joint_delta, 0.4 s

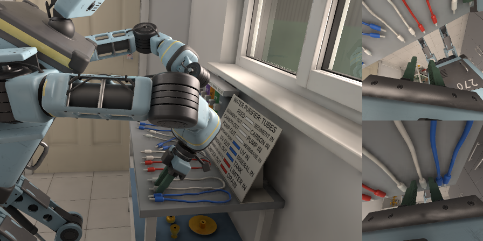R joints 128 23 -125 95 -55 72 55, 409 -128 15, -50 0 -87, 0 -100 0, 28. L joints 137 14 -115 85 -41 90 19, 422 60 158, -58 3 -81, -54 -76 36, 28. Torso joints 363. Base. Camera 278 -894 524, 22 91 -35, 98 -20 8

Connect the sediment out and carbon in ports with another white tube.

R496500498498497496499472 L499498500497500500500500 B500500500
